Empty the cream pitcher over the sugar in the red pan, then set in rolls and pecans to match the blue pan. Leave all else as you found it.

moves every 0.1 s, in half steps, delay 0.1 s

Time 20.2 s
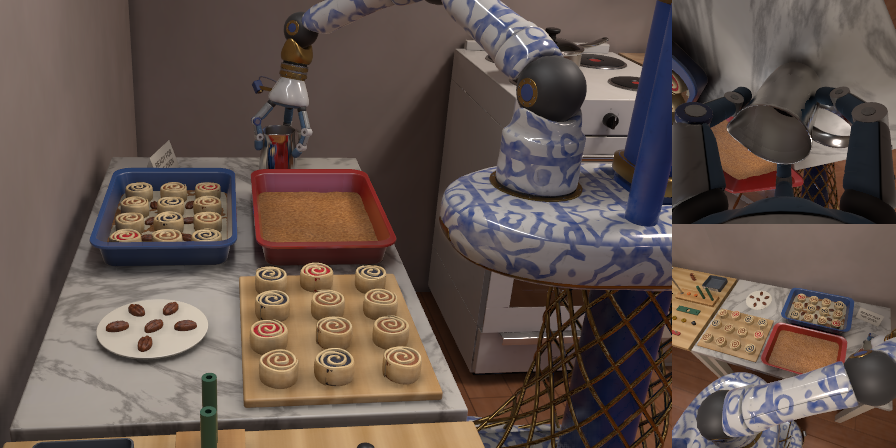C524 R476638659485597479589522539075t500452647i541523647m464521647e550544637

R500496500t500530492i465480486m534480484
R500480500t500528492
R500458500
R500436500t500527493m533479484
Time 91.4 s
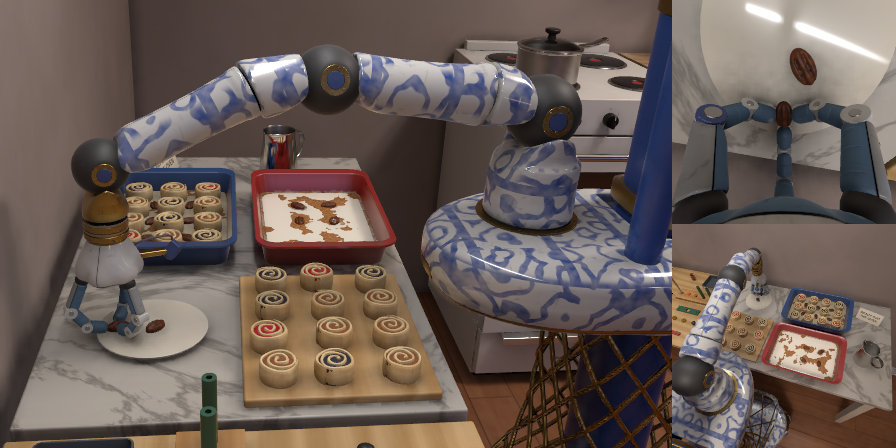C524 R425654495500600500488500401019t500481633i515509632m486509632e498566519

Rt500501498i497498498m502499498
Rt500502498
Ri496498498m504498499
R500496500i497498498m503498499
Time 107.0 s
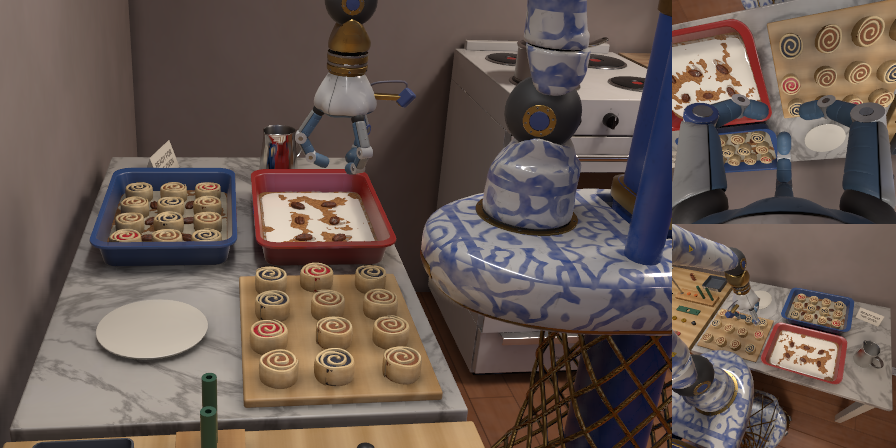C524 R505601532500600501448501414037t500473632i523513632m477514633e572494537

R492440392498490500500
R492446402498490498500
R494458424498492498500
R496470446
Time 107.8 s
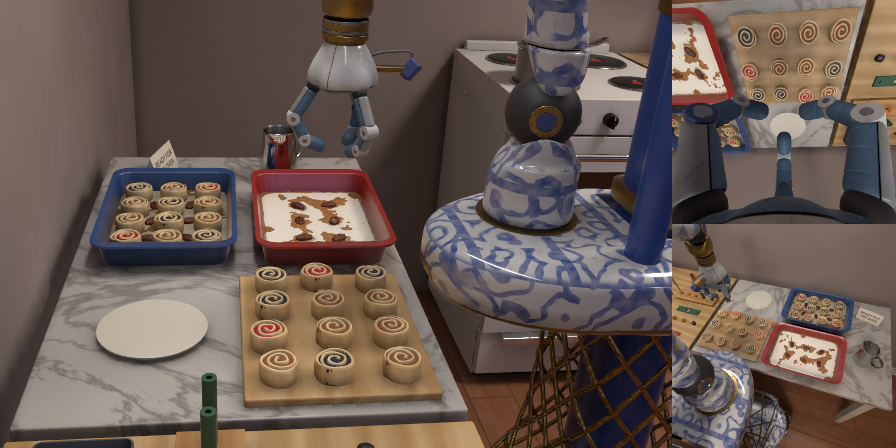C524 R503586505500600501456500410037t500473632i523513632m477514633e573494534

hold
hold
Rt500497503i503502503m497502503
Rt500484511i515509512m485508512
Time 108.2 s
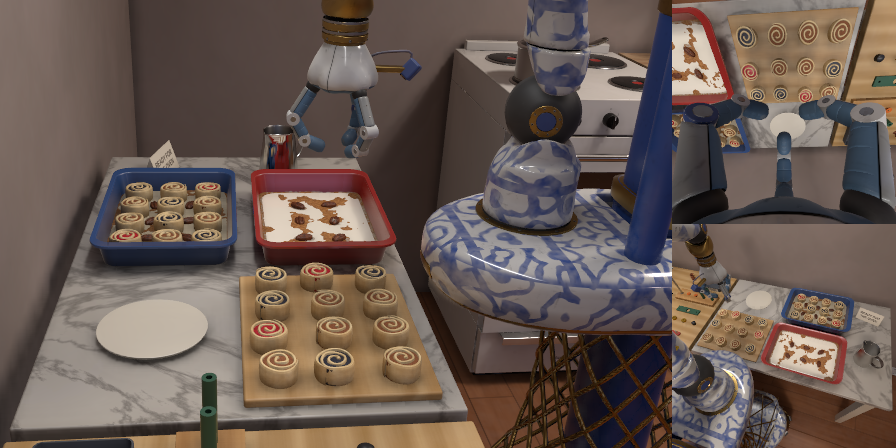C524 R503586505500600500456500410037t500473633i523513632m477514633e573494534

Rt500469515i533519516m468519516
Rt500453510i537522511m463521511
Ri532518502m469518502
Rt500478498i518511497m481511497
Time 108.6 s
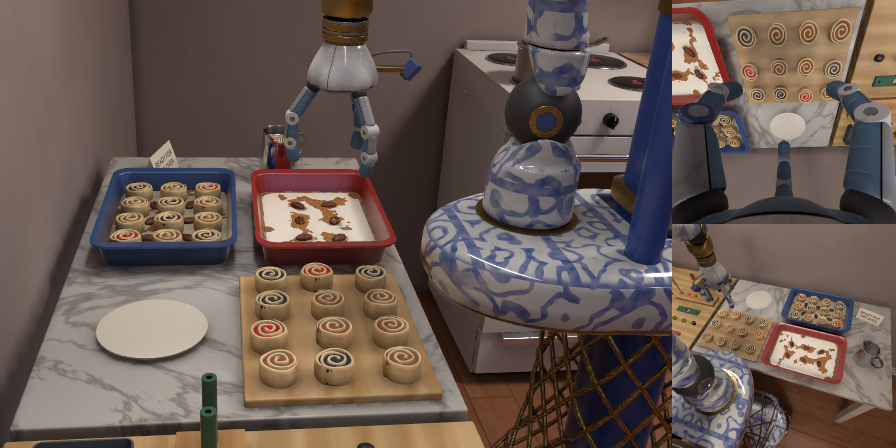C524 R503586505500600500456500410118t500432649i558534649m442534649e573494534

Rt500492498i509505498
hold
hold
hold
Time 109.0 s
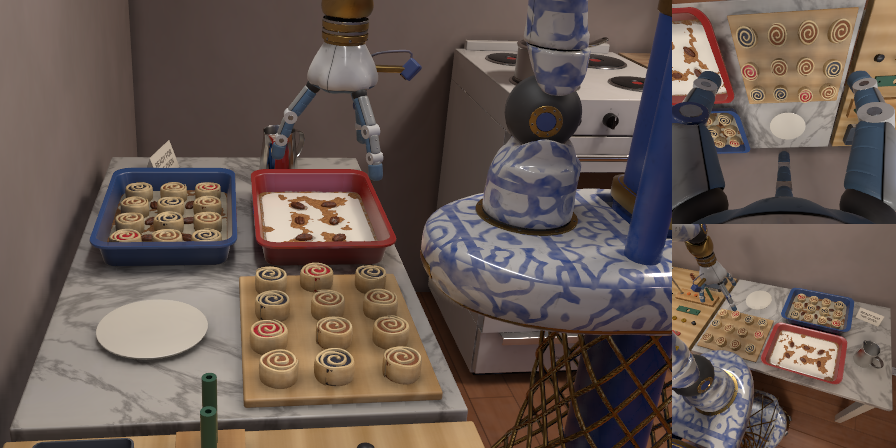C524 R503586505500600500456500410142t500418647i571541647m429541646e573494534

hold
hold
hold
hold
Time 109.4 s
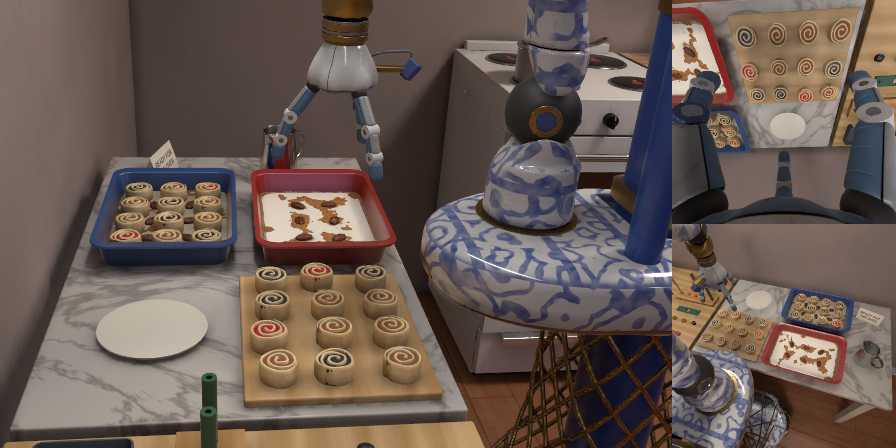C524 R503586505500600500456500410142t500418646i571541647m429541646e573494534

hold
hold
hold
hold
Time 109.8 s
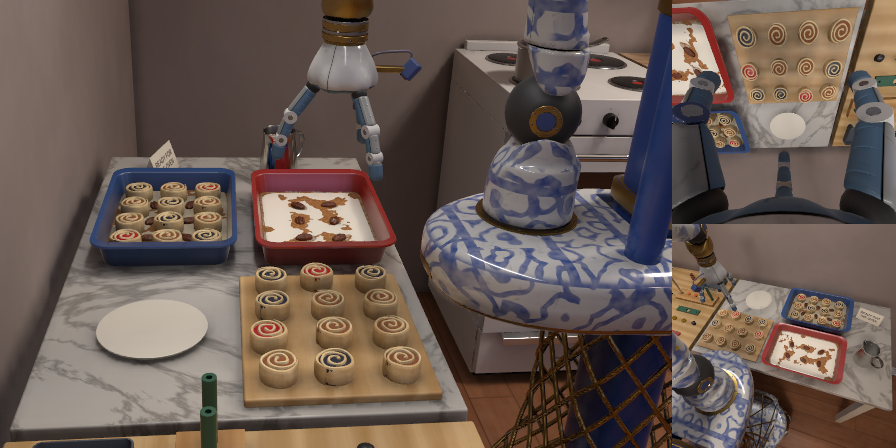C524 R503586505500600500456500410142t500418646i571541647m429541646e573494534

hold
hold
hold
hold
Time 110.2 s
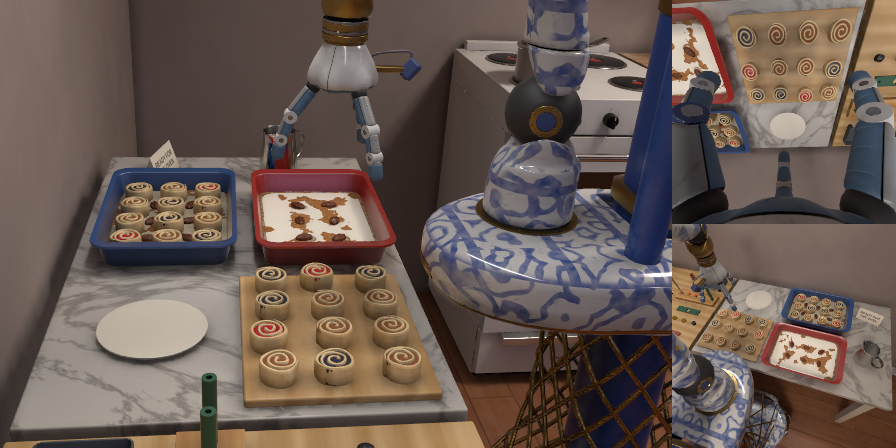C524 R503586505500600500456500410142t500418646i571541647m429541646e573494534

hold
hold
hold
hold
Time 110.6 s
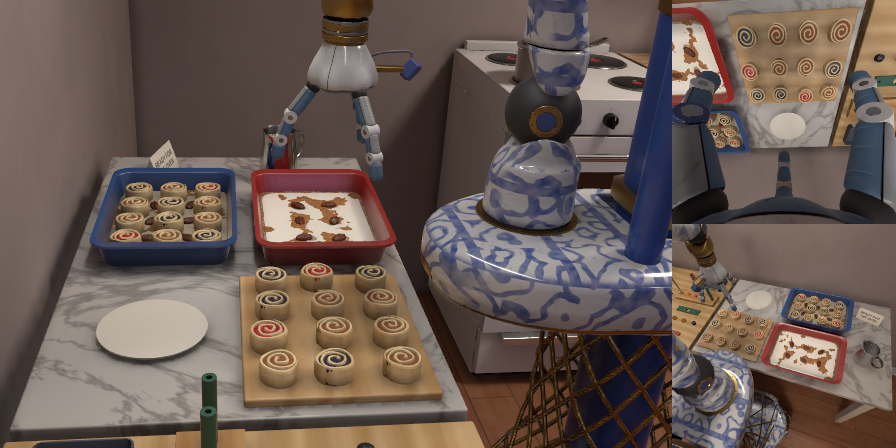C524 R503586505500600500456500410142t500418646i571541647m429541646e573494534

hold
hold
hold
hold
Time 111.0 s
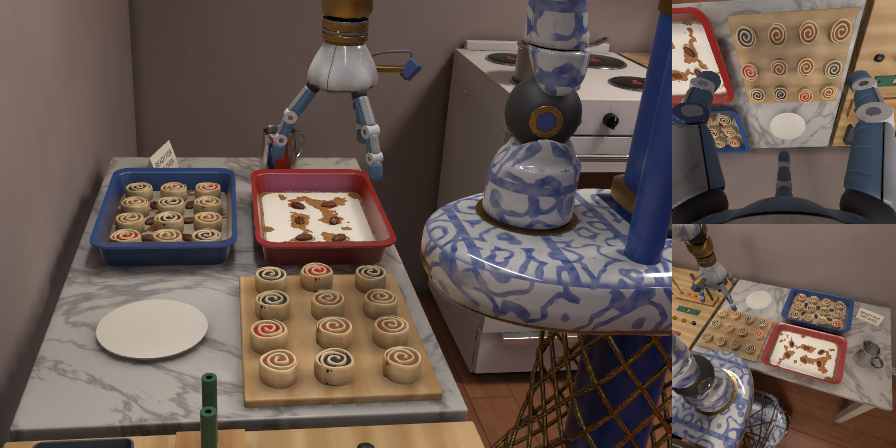C524 R503586505500600500456500410142t500418646i571541647m429541646e573494534

hold
hold
hold
hold
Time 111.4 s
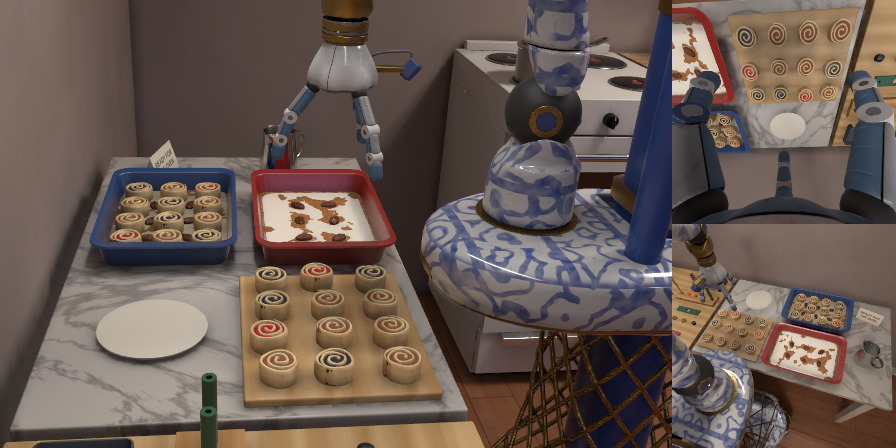C524 R503586505500600500456500410142t500418646i571541647m429541646e573494534

hold
hold
B495500500
B483500500
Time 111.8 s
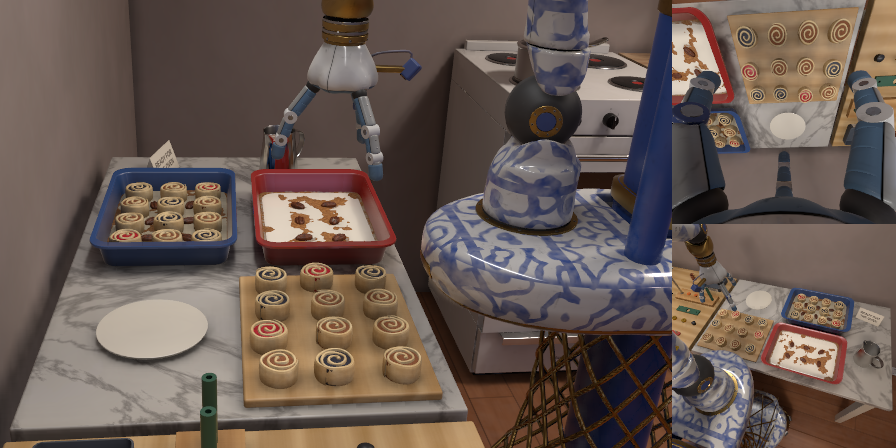C524 R503586505500600500456500410142t500418646i571541647m429541646e573494534

B467500500
B456499500
B455499500
B464499500
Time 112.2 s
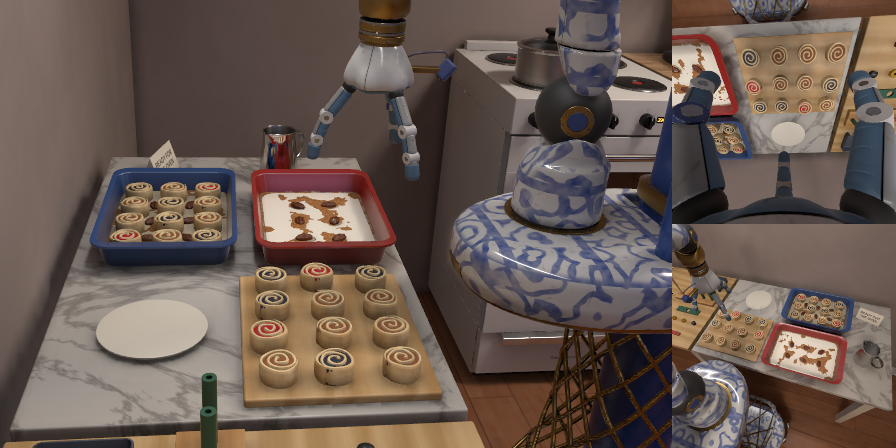C524 R518586507500600500456500410142t500418646i571541647m429541646e585494535

B480500500
hold
hold
hold
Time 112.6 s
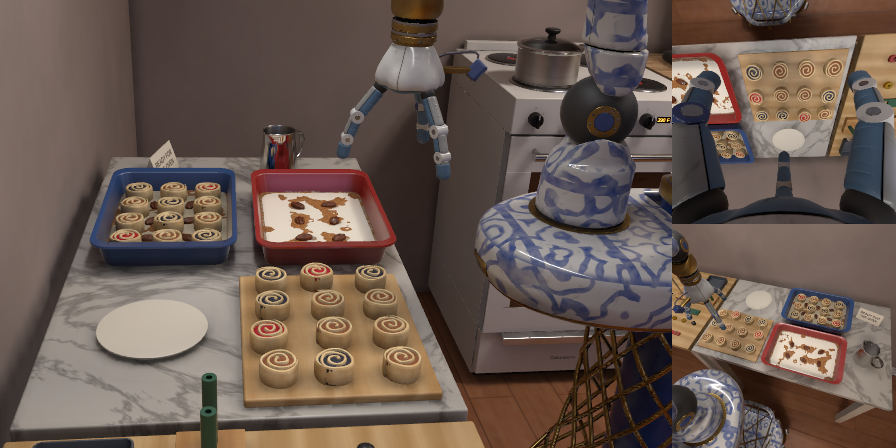C524 R525586508500600500456500410142t500418646i571541647m429541646e595494537

hold
hold
hold
hold
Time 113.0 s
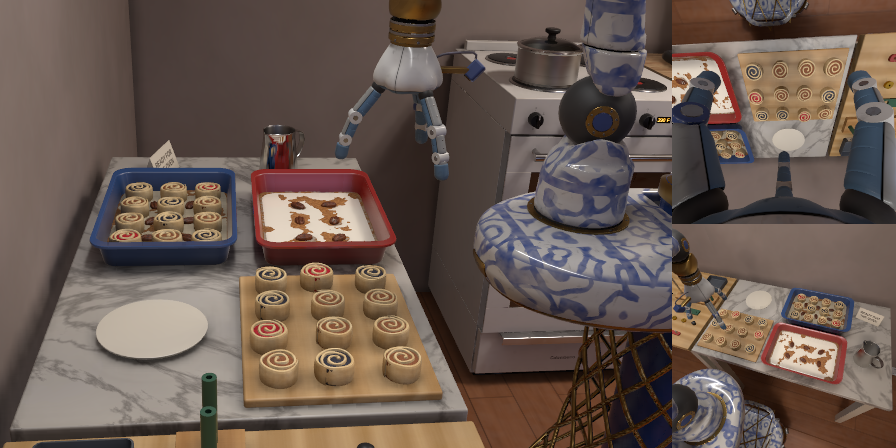C524 R524586508500600500456500410142t500418646i571541647m429541646e595494537

hold
R494512486500490500500t500506500i495497500m505497500
R486522472500482500500t500512500i490494500m510494500
R482528466500478500500t500512500i490494500m511494500
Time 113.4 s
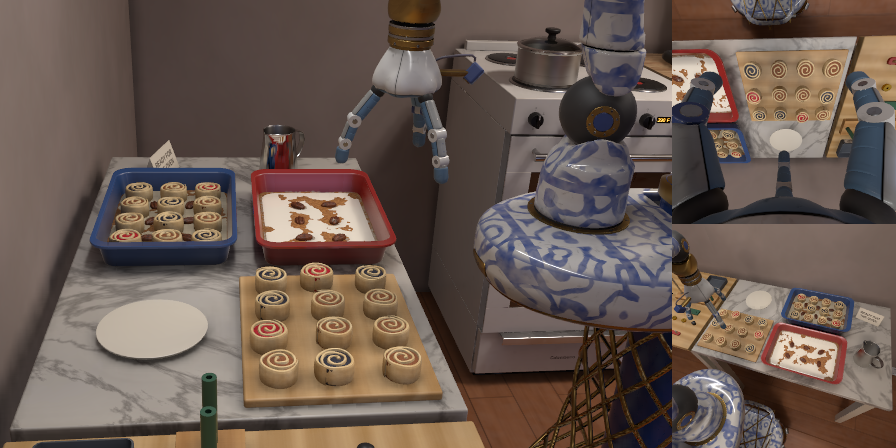C524 R524588506500600500461500408140t500422647i568539647m432539647e594494537

R482528466500478500500t500509500i491495499m510494500
R484528466500478500500t500506500i491495499m510494500
R482526466498478500500t500505500i491495500m510494500
R484526466498478500500t500505500i490494500m510494500
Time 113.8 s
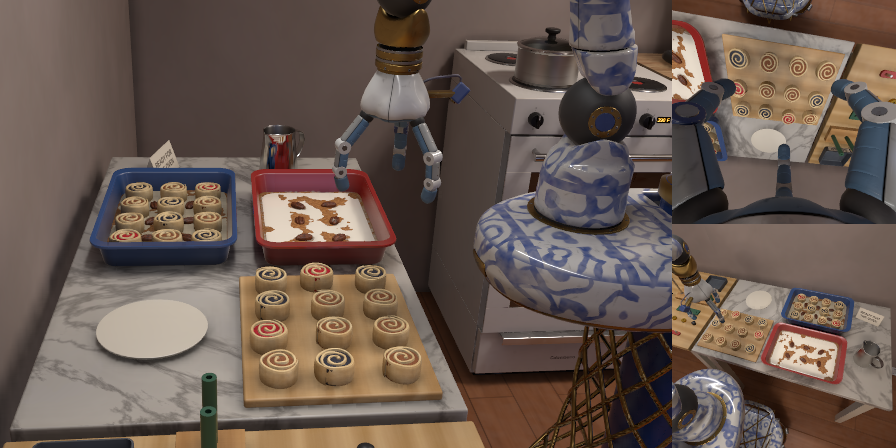C524 R520594499500600501476501403112t500434647i555532646m446531647e584496537

R484528468498478502500t500506500i489494500m510494500
R484528466500476502500t500507500i490494500m510494500
R484526466500478500500t500508500i490494500m510494500
R482526466500480500500t500509500i490494500m510494500
